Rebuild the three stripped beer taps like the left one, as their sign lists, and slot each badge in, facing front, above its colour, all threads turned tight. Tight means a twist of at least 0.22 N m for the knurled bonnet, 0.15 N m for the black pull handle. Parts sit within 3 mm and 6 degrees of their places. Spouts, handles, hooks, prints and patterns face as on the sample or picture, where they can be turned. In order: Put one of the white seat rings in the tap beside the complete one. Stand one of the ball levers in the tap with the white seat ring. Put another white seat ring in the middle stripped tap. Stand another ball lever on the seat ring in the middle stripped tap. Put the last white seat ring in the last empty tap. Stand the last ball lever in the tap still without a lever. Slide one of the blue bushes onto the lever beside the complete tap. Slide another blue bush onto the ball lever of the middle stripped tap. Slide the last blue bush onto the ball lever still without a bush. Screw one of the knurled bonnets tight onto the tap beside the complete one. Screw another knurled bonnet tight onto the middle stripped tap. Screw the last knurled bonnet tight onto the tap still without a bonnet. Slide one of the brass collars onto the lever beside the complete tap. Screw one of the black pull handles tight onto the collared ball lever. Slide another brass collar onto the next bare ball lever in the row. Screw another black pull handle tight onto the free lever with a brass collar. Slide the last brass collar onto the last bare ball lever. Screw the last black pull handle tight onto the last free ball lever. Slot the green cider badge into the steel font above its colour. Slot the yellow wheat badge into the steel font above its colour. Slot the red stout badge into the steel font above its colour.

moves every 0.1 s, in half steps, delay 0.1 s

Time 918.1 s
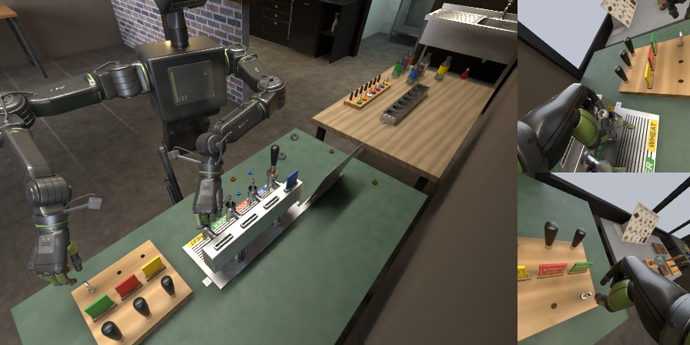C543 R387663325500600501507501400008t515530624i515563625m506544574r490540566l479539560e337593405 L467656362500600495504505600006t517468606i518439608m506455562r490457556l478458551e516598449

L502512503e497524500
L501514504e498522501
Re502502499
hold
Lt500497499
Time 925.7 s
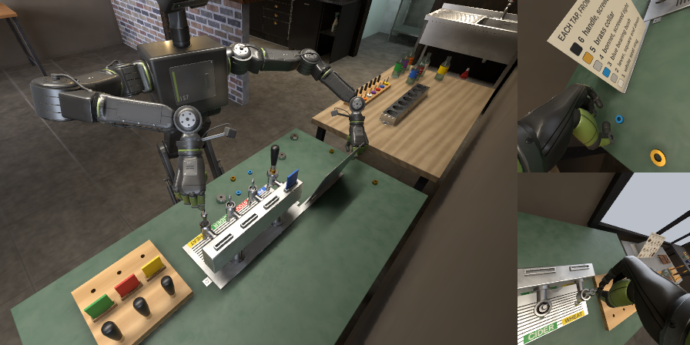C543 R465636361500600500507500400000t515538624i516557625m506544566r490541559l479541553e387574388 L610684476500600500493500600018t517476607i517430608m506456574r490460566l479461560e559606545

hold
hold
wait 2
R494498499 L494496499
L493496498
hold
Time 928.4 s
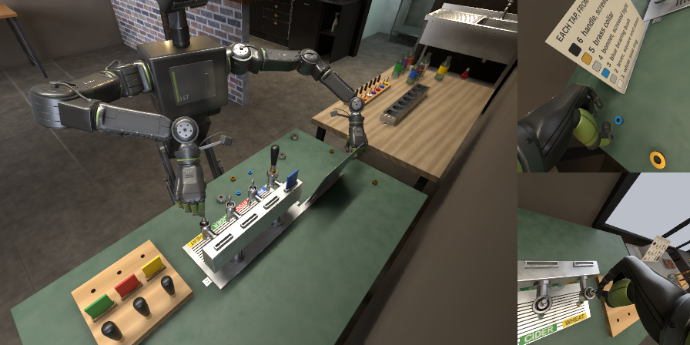C543 R464644361502600498513498401000t515538624i516557625m506544566r490541559l479541553e384579387 L609684476500600500493500600018t517476607i517430608m506456574r490460566l479461560e559606545

R497508500
R498510501
R498510501
R497508500
R496506501
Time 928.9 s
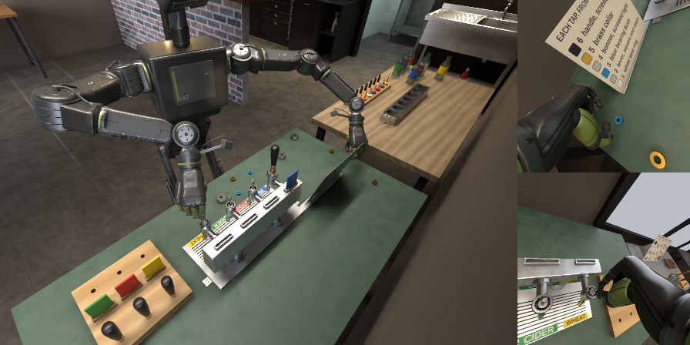C543 R464647361502600498513498401000t515538624i516557625m506544566r490541559l479541553e385580387 L609684476500600500493500600018t517476607i517430608m506456574r490460566l479461560e559606545

hold
hold
hold
Rt500503499i500497499 L495512504
Rt500501500i500499500 L492530506
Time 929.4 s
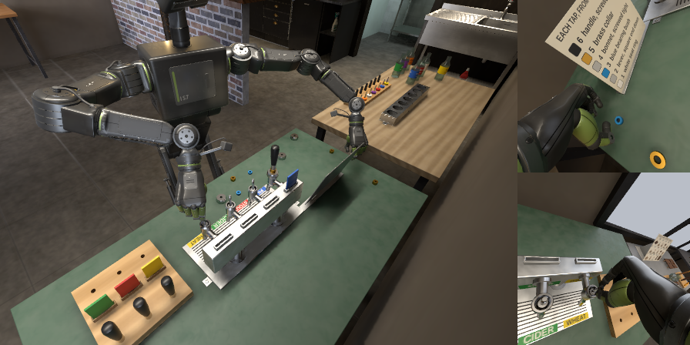C543 R464648361502600498513498401000t515538624i516557625m506544566r490541559l479541553e385581386 L609684476500600500493500600018t517476607i517430608m506456574r490460566l479461560e559606545

Rt500498500i500502500 L491538507
R497494500t500496500i499504500 L492538506
R497480500t500492500i499507500m500500502r500500502l500499501 L495536504
R497466500t500494500i499505500m500501503r500499503l500500503 L496532501t500495500i500505500
R498458501m500501504r500498503l500500503 L496522501
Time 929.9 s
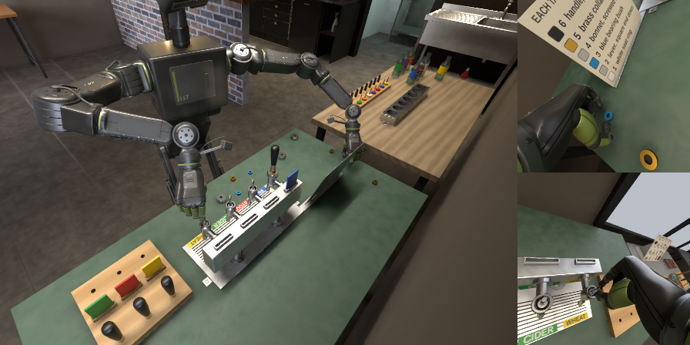C543 R464646361502600498513498401004t515534625i515561625m506544567r490541560l479541553e384580387 L608695477500600500493500600018t517476607i517430608m506456574r490460566l479461560e559610543

R497458502m500500502r500499503l500500503 L496514501i501505500
R496466501m500500502 Li501505500
R497478500m500500502r500500502l500500502 Lt500499500i501505500
R497488500m500500502r500500502l500500501 Lt500498500i500505500
R498496501m500500502 Li500503500
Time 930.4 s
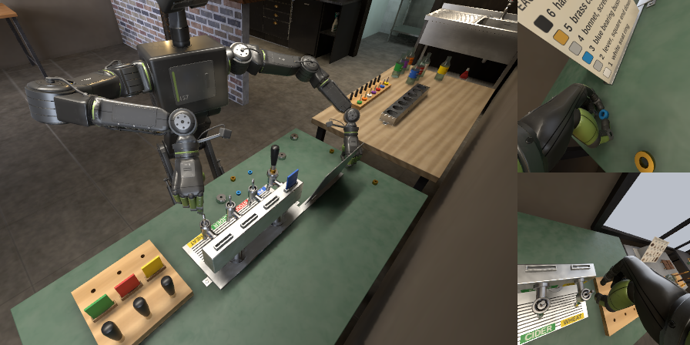C543 R464637361502600498513498401009t515530625i515564626m506545571r491539564l478540558e383576388 L608698477500600500493500600009t517471607i518438608m506456574r490460566l479461560e559612541

Rr500501501l500499501 Lt500499499i500501499
Lt501497498i501503498m500500498r500500497l500500498
Rm500499501 Lt501495497i501505497m500500497
L498498501t500496498m500500497r500500497l501500497
Rm500499501 Lt500495499i501507498m500500497r500500497
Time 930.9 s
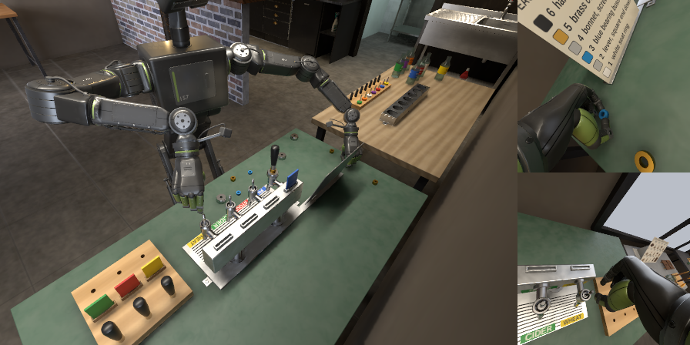C543 R464637361502600498513498401009t515530625i515564625m506544573r491540566l478539559e384576388 L608699477500600500493500600006t518469606i518439607m506456572r490460564l479461558e559612541

Lm500500497r500500497l501499498
R496496501 L497494500m500500497r500500497l500500498
R492488506500494500500 L496478501m500500497r500500497l500500498
R484474512500486500500 L494454499
R475460517500478500500e463480511 L485426497t499495497m500500497r500499497l500499498
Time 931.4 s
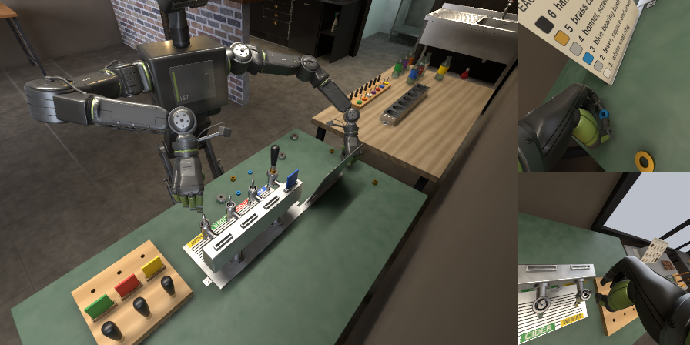C543 R464636361502600498514498401008t515530625i515564625m506543574r491540566l478539559e382576388 L608697477500600500493500600005t518469607i518440608m507456567r490460560l479460555e559611542

R472450522500474500500 L475406494500498500500
R467444526501470502500 L467398493500494500500
R467442526501468502500 L465396492500492500500t500496498m500499498r500499499l500499498
R469446525501470502500 L464394490500492500500
R473452521501474502500 L463396491501494502500
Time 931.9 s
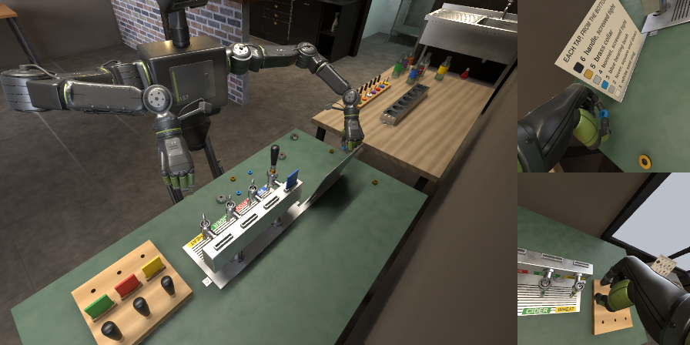C543 R457623367501600499539499408008t515530625i515564625m506543574r491540566l478539559e369571392 L601673476500600500490500599005t518468606i518439608m507456564r490459557l478459552e556601554

R478462517501478502500 L463396491501494502500i501507496r499499499
R483468514501484502500 L461396490500494500500
R486478511501488502500 L461396490500494500500
R491484507500492500500 L460396491501494502500
R492492503 L459396489501494502500
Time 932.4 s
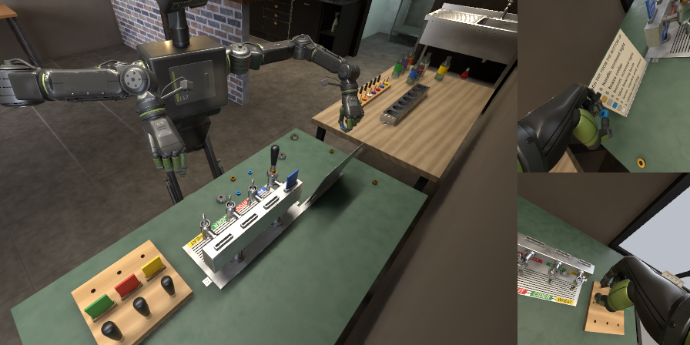C543 R452613372500600500555500417008t515530625i515564625m506543574r491540566l478539559e361571395 L592645473501600500484500599006t518468606i518440608m507455563r490458556l478458551e552596561

L459398489500494500500
L455400485498496501500
L450404481498496501500
L442410474500494500500
R498498501 L434416468501492502500
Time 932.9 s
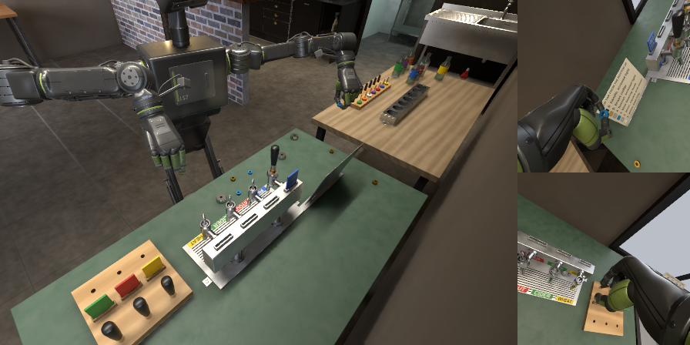C543 R451613372500600500557500417008t515530625i515564625m506543574r491540566l478539559e360571395 L579616468500600500478500597006t518468606i518440608m507455563r490458556l478458551e554595557

L428426460501492502500e521486446
L423436454500494500500e522480440
L415450447500494500500e521478433
L410466444500494500500e519478427
L412478439500494500500
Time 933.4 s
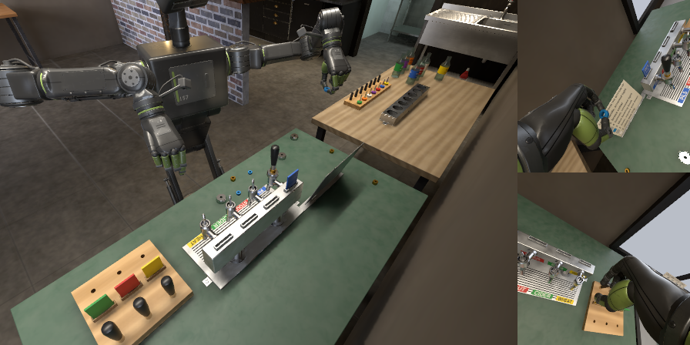C543 R451613372500600500556500417008t515530625i515564625m506543574r491540566l478539559e360571395 L558599455500600500471500596006t518468606i518440608m507455563r490458556l478458551e560590540

L411488435501494502500
L413500434501494502500
L413508434498494501500
L415516434498494501500
L420524433500494500500e491484411
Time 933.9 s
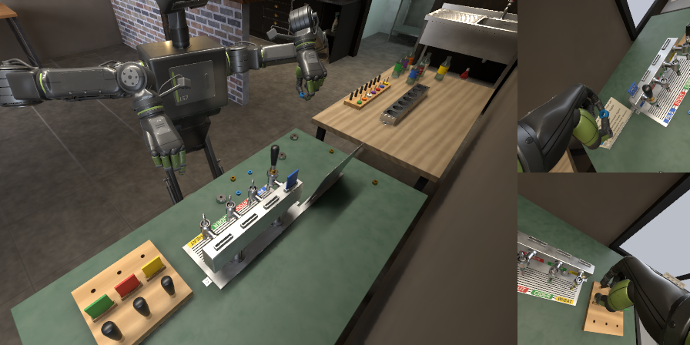C543 R451613372500600500556500417008t515530625i515564625m506543574r491540566l478539559e360571395 L537598439500600500466500594006t518468606i518440608m507455563r490458556l478458551e562585520

L426536431500494500500e486488414
L429544432498494501500
L438554434498494501500
L445562436499494498500t499496498r500499500
L452572439500494500500
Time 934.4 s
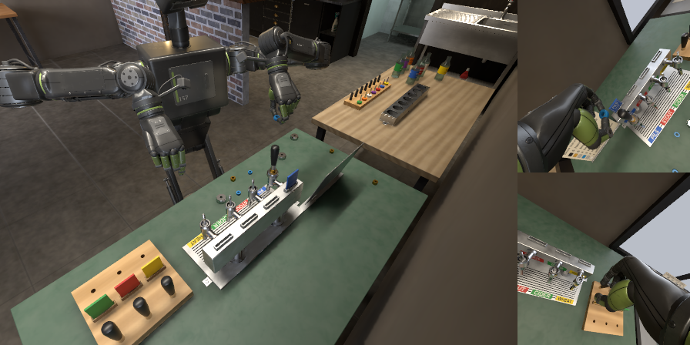C543 R451613372500600500556500417008t515530625i515564625m506543574r491540566l478539559e360571395 L517609420500600501461499592006t518468606i518440608m507455563r490458556l478458551e557584496

L460576442498494501500
L466576448497494500500
L469572453497494500500
L472566461500494500500
L478558469500496500500e481524469
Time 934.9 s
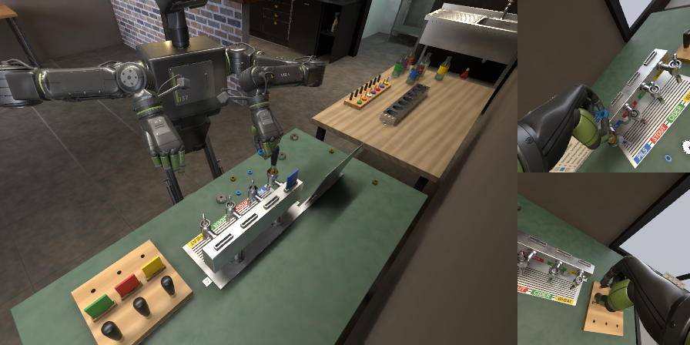C543 R451613372500600500556500417008t515530625i515564625m506543574r491540566l478539559e360571395 L506630404500600500456500590006t518468606i518439608m507455563r490457556l478458551e550593479

R500498503 L486546478
L490538485498498501500
L494528492
L497516500
L500508503
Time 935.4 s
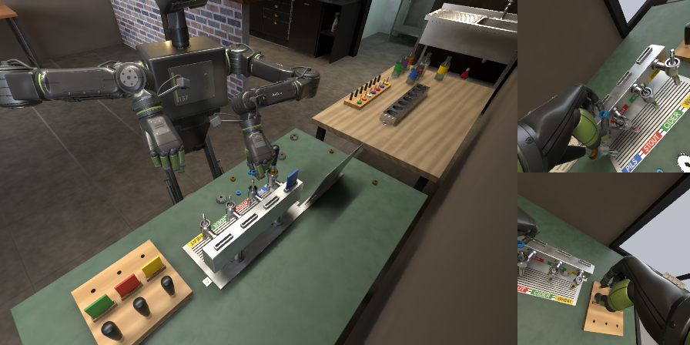C543 R451613372500600500556500417008t515530625i515564625m506543574r491540566l478539559e360571395 L502643397500600500454499589006t518468606i518439608m507455563r490457556l478458551e546599473

hold
hold
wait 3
R504498505 L504498505
hold
L502498503
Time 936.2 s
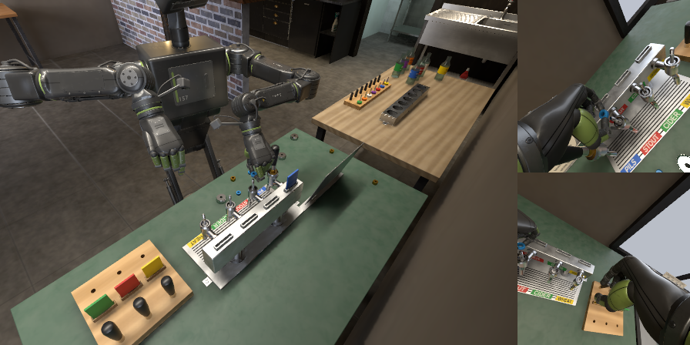C543 R451613372500600500556500417008t515530625i515564625m506543574r491540566l478539559e360571395 L502644398500600500454500589006t518468606i518439608m507455563r490457556l478458551e546599473

hold
hold
Lt499497498i502508495
hold
hold
L501500504499500498500
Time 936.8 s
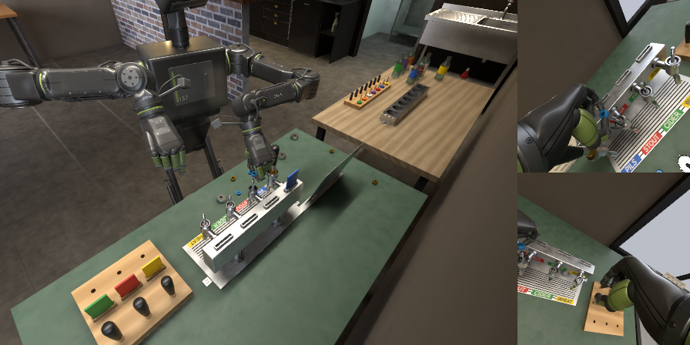C543 R451613372500600500556500417008t515530625i515564625m506543574r491540566l478539559e361571395 L503644398500600500454500589006t517468606i519440608m507455563r490457556l478458551e546600473

L498504504498500494500
L497508505498500494500
L494508505498500494500
L497508505497500492500
L497510505
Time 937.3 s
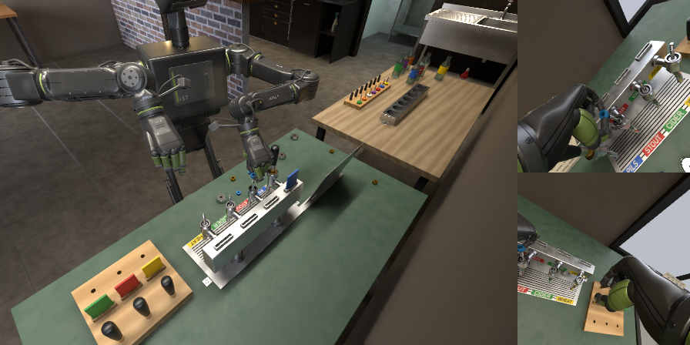C543 R451613372500600500556500417008t515530625i515564625m506543574r491540566l478539559e361571395 L502646398505600499454503589006t517468606i519440608m507455563r490457556l478458551e546600473

L498510504499500498500
L500510503
L500510503
L500510503
L500508503
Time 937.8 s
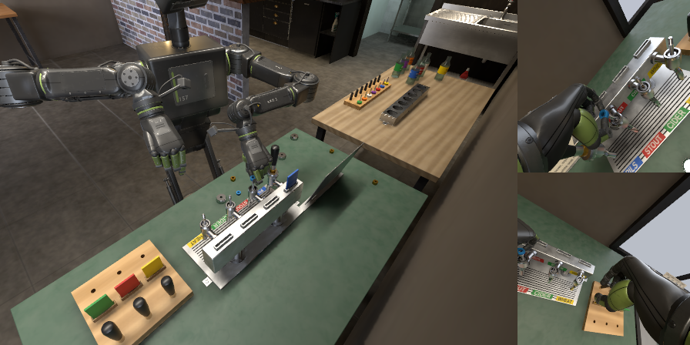C543 R451613372500600500556500417008t515530625i515564625m506543574r491540566l478539559e361571395 L502649398506600498454505589006t517468606i519440608m507455563r490457556l478458551e545602472

L501508502
L501510502
L501510504
L501510504
L500510503
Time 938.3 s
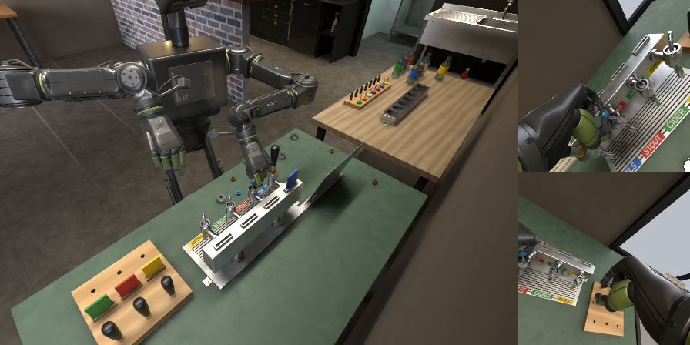C543 R451613372500600500556500417008t515530625i515564625m506543574r491540566l478539559e361571395 L502653398506600498454505589006t517468606i519440608m507455563r490457556l478458551e545604472

L501508502
L501508502
L500510503
L500510503
L501510504
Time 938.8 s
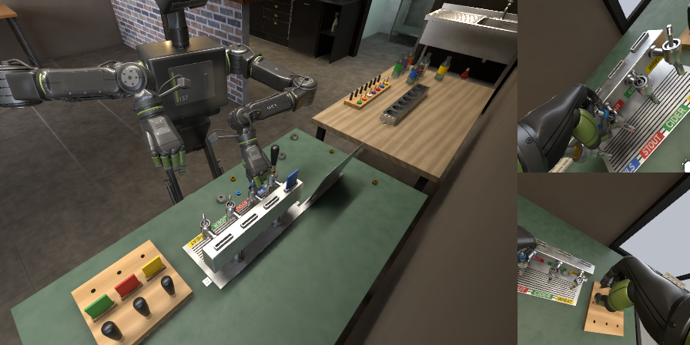C543 R451613372500600500556500417008t515530625i515564625m506543574r491540566l478539559e361571395 L502655398506600498454505589006t517468606i519440608m507455563r490457556l478458551e545606472

L501508504e499498498
L500508503
R501496504 L501508502
L501506502
hold
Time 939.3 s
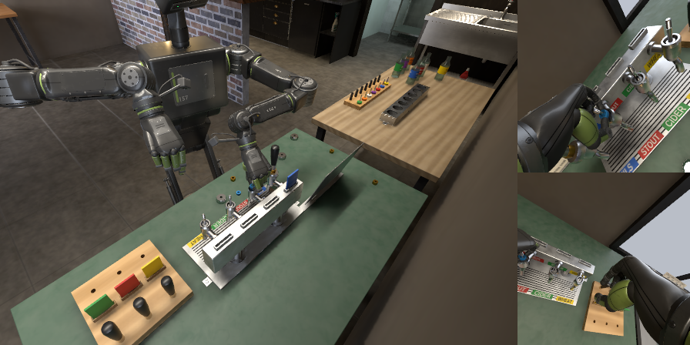C543 R451613372500600500556500417008t515530625i515564625m506543574r491540566l478539559e361571395 L502658398506600498454505589006t517468606i519440608m507455563r490457556l478458551e545606473

L500498503
hold
R500498503 Lt500498499i501507496
Lt500499500i500503499
Lt500501500i500499500
Lt500503500i500497500
Lt500505500i500496500
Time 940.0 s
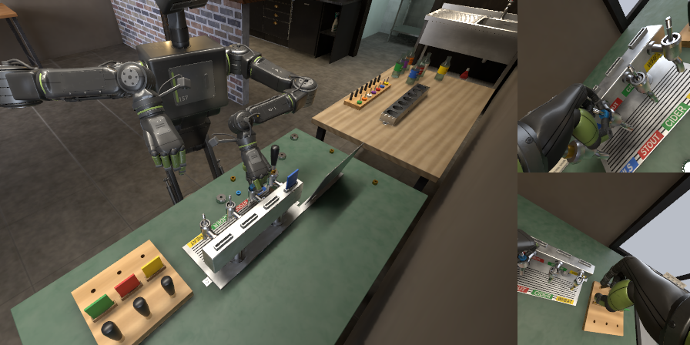C543 R451613372500600500556500417008t515530625i515564625m506543574r491540566l478539559e361571395 L502659398506600498454505589007t518469607i518439608m507455563r490457556l478458551e545607473

Lt499507501i499493499m500501504r500502503l500501503
Lt500503500i499495500m500502507r500503504
Lm500502507r500502506l501502506
Lt500499499m500500506r500500504
Lm500499504r500500503l500500503
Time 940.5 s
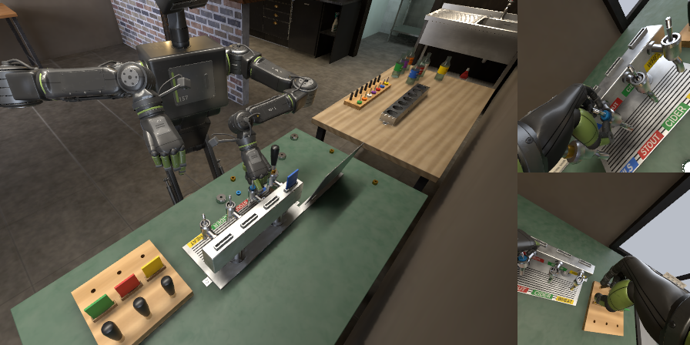C543 R451613372500600500556500417008t515530625i515564625m506543574r491540566l478539559e360571395 L502659398506600498454505589015t517475607i517432608m507458570r490460561l478461556e545606473

L501496504m500499503r500500502l500500502
L501480504r500500502
L500460503r500500502
L500444503r500500502l501500501
L498438504500502500500t500502500i500499500
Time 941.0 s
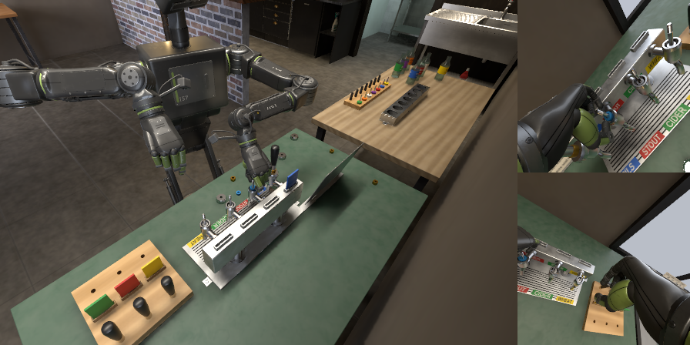C543 R451613372500600500556500417008t515530625i515564625m506543574r491540566l478539559e360571395 L502654398506600498454505589015t517474606i517431608m507456574r490460565l478461558e545605473

L494444515500508500500
L489456529501516502500e512474516
L482476542501518502500e517482522
L477496551501518502500
L475530555501516502500
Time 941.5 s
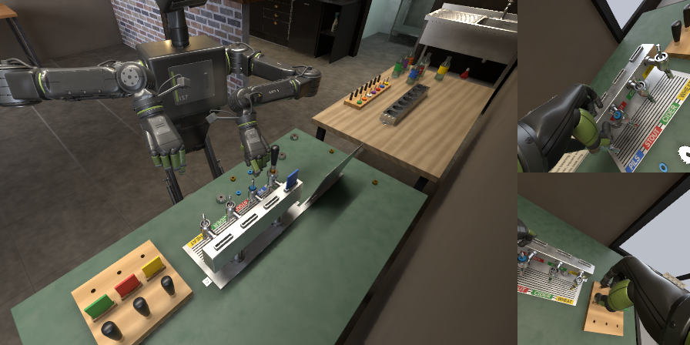C543 R451613372500600500556500417008t515530625i515564625m506543574r491540566l478539559e360571395 L498642405505600497464504593018t517476606i517431608m507456574r490460566l479461559e549598477

L475554553501516502500
L479570547501520502500
L482570539501528502500
L486572534502532503500e516532536
L486574531502530503500
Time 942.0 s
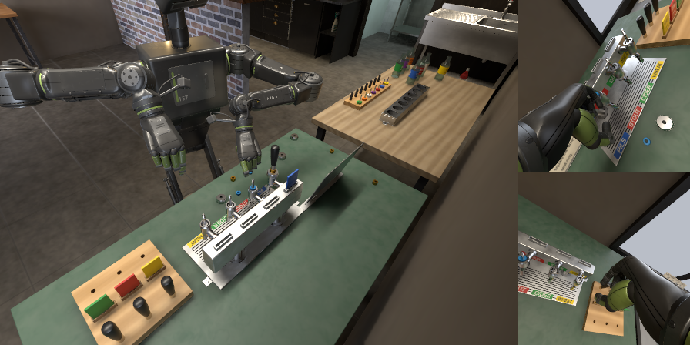C543 R451613372500600500556500417008t515530625i515564625m506543574r491540566l478539559e361571395 L493656416503600498482503598018t517476606i517431608m507456574r490460566l479461559e552607483

L487572528501526502500
L489566524501522502500
L492560522501518502500
L490552520501516502500
L492542516501512502500
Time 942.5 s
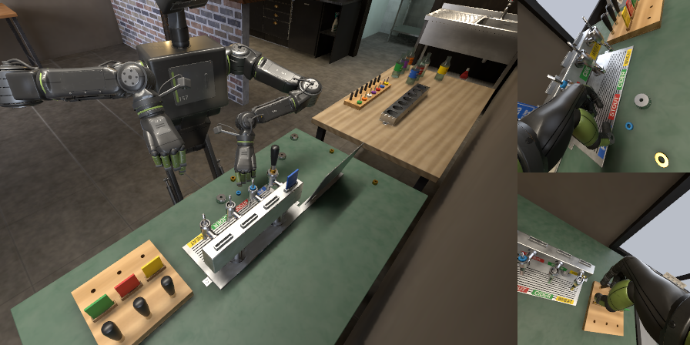C543 R451613372500600500556500417008t515530625i515564625m506543574r491540566l478539559e361571395 L489676424501600499505500600018t517476606i517431608m507456574r490460566l479461559e554616490

L495534514500510500500
L497524510500506500500e501504504
L498514507501504502500
L498506504
hold
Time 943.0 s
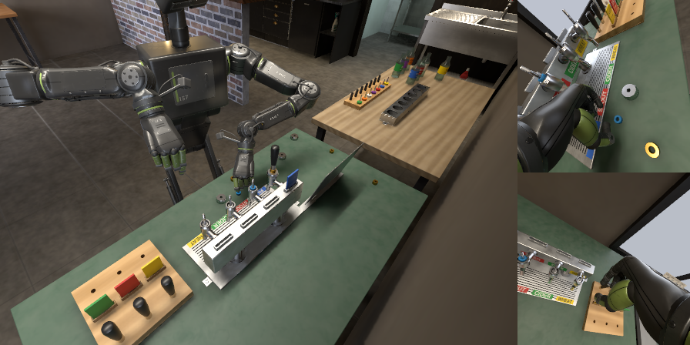C543 R451612372500600500556500417008t515530625i515564625m506543574r491540566l478539559e361570395 L488684427500600500514500599018t517476606i517431608m507456574r490460566l479461559e554619492

hold
hold
hold
hold
hold
hold
L498498501
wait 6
L500514503
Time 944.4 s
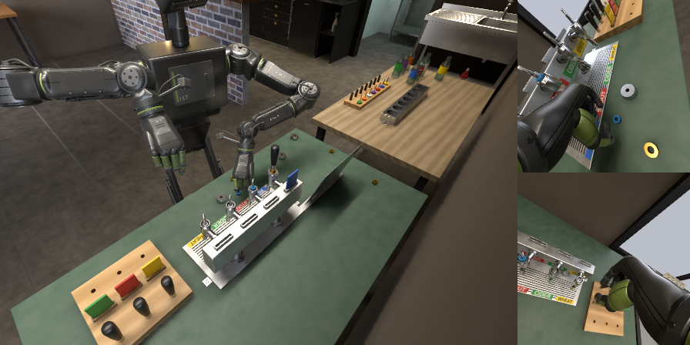C543 R451613372500600500556500417008t515530625i515564625m506543574r491540566l478539559e361570395 L487685427500600501514499599018t517476606i517431608m507456574r490460566l479461559e553620492

L498530504
L498538507
L499540506
L500536503
L500530503t500495500i500505500
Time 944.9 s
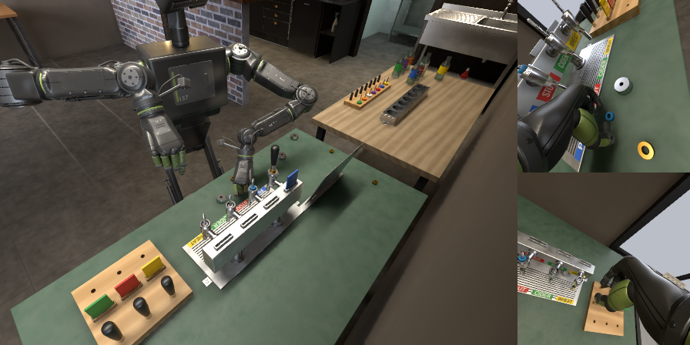C543 R451613372500600500556500417008t515530625i515564625m506543574r491540566l478539559e361570395 L487694427500600501514499599018t517476606i517431608m507456574r490460566l479461559e552625493

L498522501
L498514501i500505500
L500506503t500498500i500505500
Lt500498500i500505500
Lt500498500i500505500
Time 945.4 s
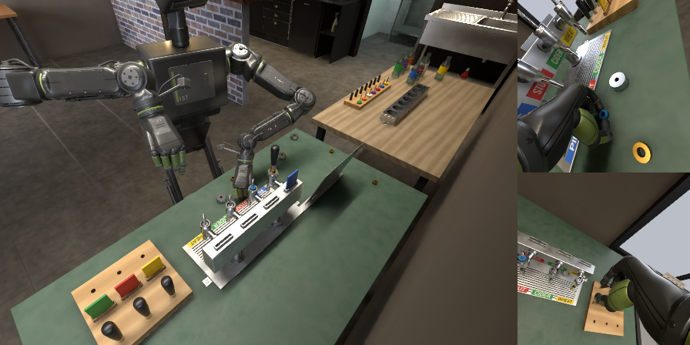C543 R451613372500600500556500417008t515530625i515564625m506543574r491540566l478539559e361570395 L487698427500600500514500599009t517471606i518438608m507456574r490460566l479461559e551628494

Lt500497500i500505500
Lt500500499i500501499
Lt501498498i501503498m500500499r500500498l500500499
Lt501495497i501505497m500500497r500500497l500500497
Lr500500497l501500497
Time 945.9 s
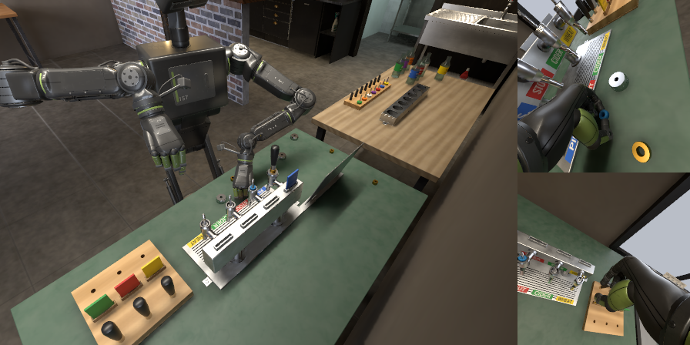C543 R451613372500600500556500417008t515530625i515564625m506543574r491540566l478539559e361570395 L487698427500600501514499599006t518470606i518440607m507456573r490460565l479461559e551628494

Lt500495498i501506498m500500497r500500497
Lm500500497r500500497l501499498
L500496500m500500497l500500498
L500478500m500500497r500500497l500500498
L499454496i501507497m500500497l500500498e508474491
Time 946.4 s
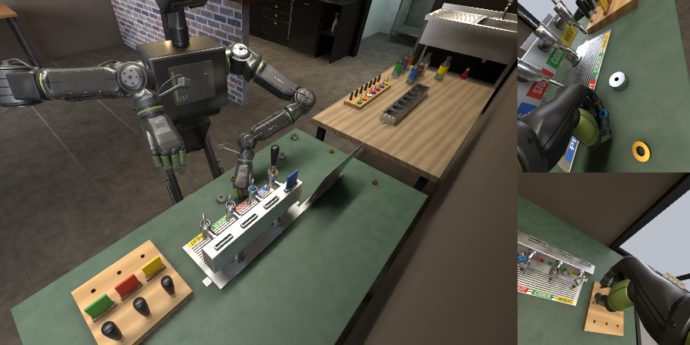C543 R451613372500600500556500417008t515530625i515564625m506543574r491540566l478539559e361570395 L487698428500600501514499599005t518468606i518440608m507456568r490460561l479460555e551628494

L499428488e511456481
L498410481m500500497r500499498l500499498e509446475
L496400472e508436471
L497396467
L497396467500502500500m500499499r500499499l500499499
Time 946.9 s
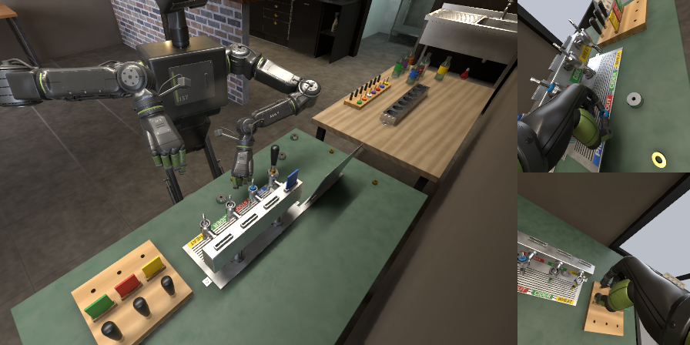C543 R451612372500600500556500417008t515530625i515564625m506543574r491540566l478539559e361570395 L487676422500600500514500599005t518468606i518440608m507456564r490459558l478459552e553616489

L496394465
L496398460
L496402452r499499499e487438467
Re502502499 L496408442e479442463
L495422432e472454458
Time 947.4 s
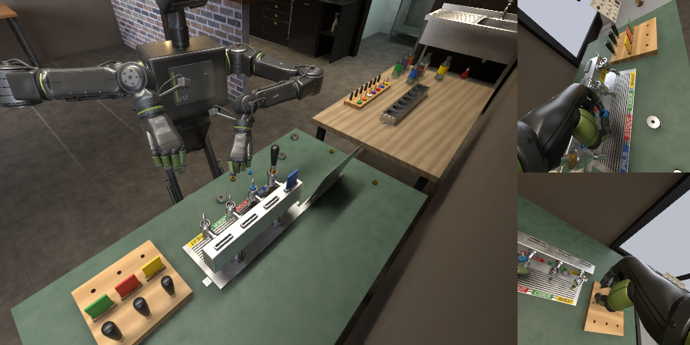C543 R451613372500600500556500417008t515530625i515564625m506543574r491540566l478539559e361571395 L486649409500600500514500599005t518468606i518440608m507455563r490458556l478458551e551599481

L494446421e465472452
L495470415e461488450
L495490420498500501500e461500454
L497502431
L498514448
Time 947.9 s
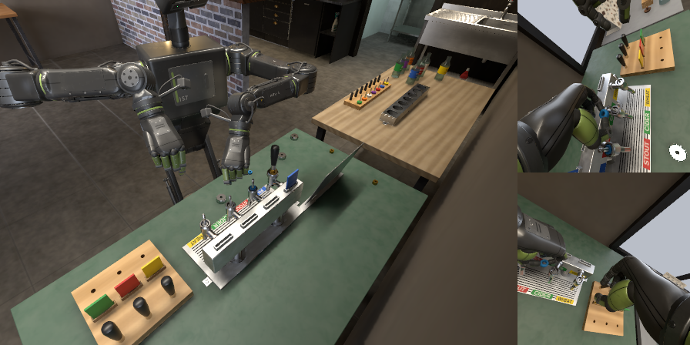C543 R451613372500600500556500417008t515530625i515564625m506543574r491540566l478539559e361571395 L484639385500600501514499599005t518468606i518440608m507455563r489458556l478458551e540593466

L498520466
L499520483
L501516494
L500508500
hold
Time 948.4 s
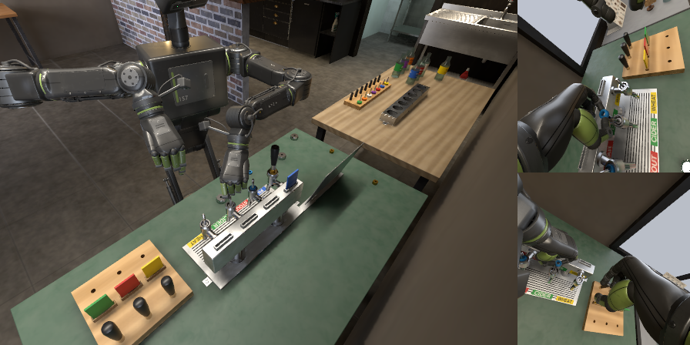C543 R451613372500600500556500417008t515530625i515564625m506543574r491540566l478539559e361571395 L484644380500600500514500599005t518468606i518440608m507455563r489458556l478458551e537595463

hold
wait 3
L502498506
hold
hold
hold
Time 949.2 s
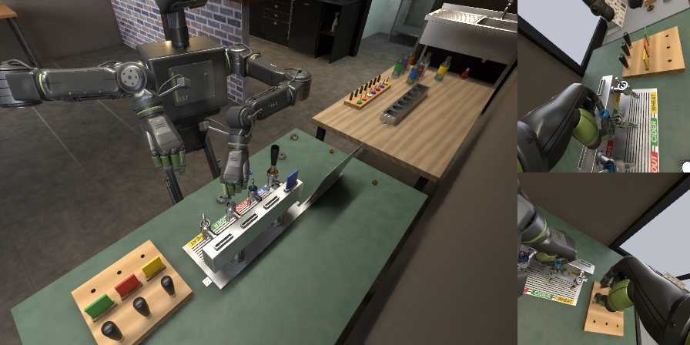C543 R451613372500600500556500417008t515530625i515564625m506543574r491540566l478539559e361571395 L484644380500600500514500599005t518468606i518440608m507455563r489458556l478458551e537596463

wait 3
L501500502
L501504502497500502500t499497498i502508496
L502508503494500502500
L504508505494500502500
L504508502494500502500
L504508502
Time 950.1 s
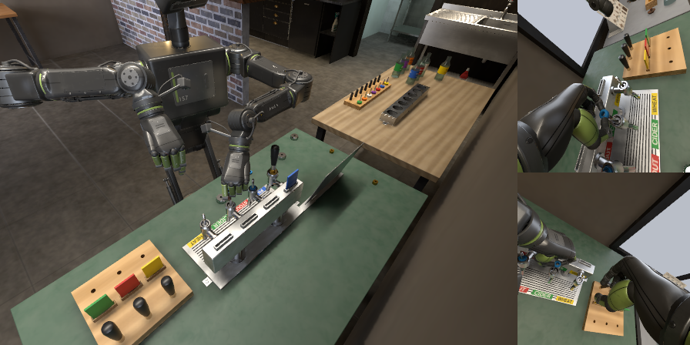C543 R451613372500600500556500417008t515530625i515564625m506543574r491540566l478539559e361571395 L484646380499600496514504599005t517468606i519440608m507455563r489458556l478458551e538598464

L501510502498500501500
L500510503
L500510503
L501508504
L501508504
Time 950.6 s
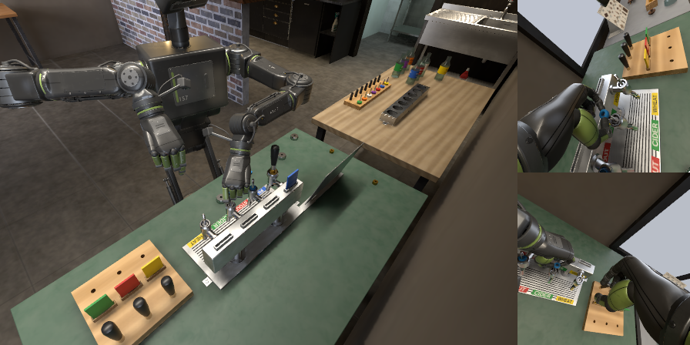C543 R451613372500600500556500417008t515530625i515564625m506543574r491540566l478539559e361571395 L485650379498600495514505599005t517468606i519440608m507455563r489458556l478458551e539600465

L500510503
L500510503
L500510503
L502510503
L502508503
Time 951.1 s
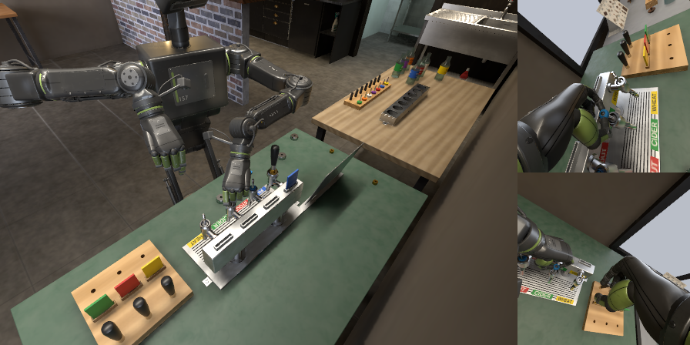C543 R451613372500600500556500417008t515530625i515564625m506543574r491540566l478539559e361571395 L485653380498600495514505599005t517468606i519440608m507455563r489458556l478458551e539602465

L501508502
L500508503
L500508503
L501510504
L501510504e499500498
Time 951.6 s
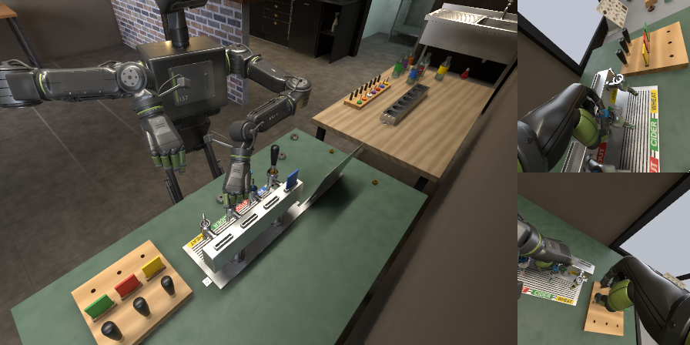C543 R451613372500600500556500417008t515530625i515564625m506543574r491540566l478539559e361571395 L485656380498600495514505599005t517468606i519440608m507455563r489458556l478458551e538604465

L501508504
L501508502
L500508503
L500504503
hold
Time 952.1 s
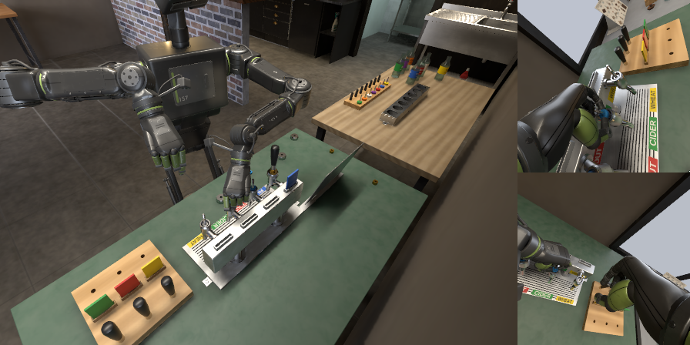C543 R451613372500600500556500417008t515530625i515564625m506543574r491540566l478539559e361571395 L485659380498600495515505599005t517468606i519440608m507455563r489458556l478458551e538605465

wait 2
Rt500498500i500502500
Rt500489502i499514502
Rt500474502i499526502 Lt501497499
Rt500467499i499531499
Rt500470496i501527496
hold
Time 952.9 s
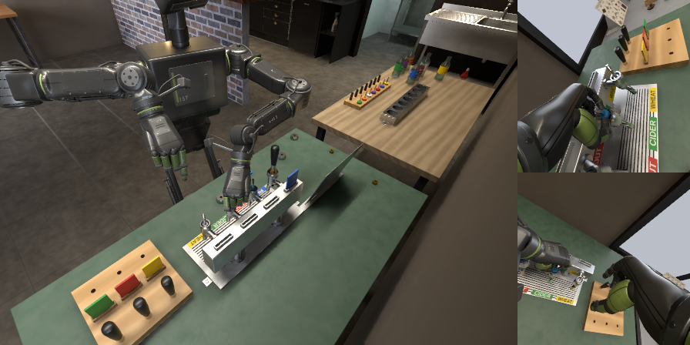C543 R451613372500600500556500417045t515506627i514589627m506543574r491540566l478539559e361571395 L485659380498600495514505599006t518468607i519440608m507455563r489458556l478458551e538605465

Rt500491498
hold
hold
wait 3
Lt500497499i500506497
Lt500499499i500502499
